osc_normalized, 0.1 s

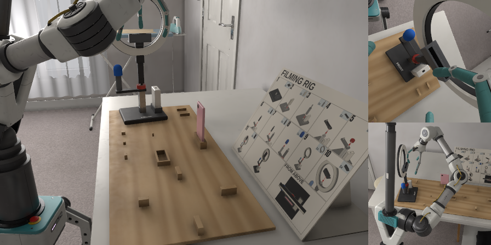R 522 108 359, -18 45 -87, 65 72 24, 117, tips 0 -103 197, 11 6 200, -68 39 200. Base. Camera 707 -1001 476, -3 92 -39, 100 4 0

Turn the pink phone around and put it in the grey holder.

[0.055, -0.066, -0.019, -0.033, 0.007, -0.034, -0.33, 0.000, 0.000, 0.000, 0.000, 0.000, 0.000, 0.000, 0.000, 0.000, 0.000, 0.000, 0.000]
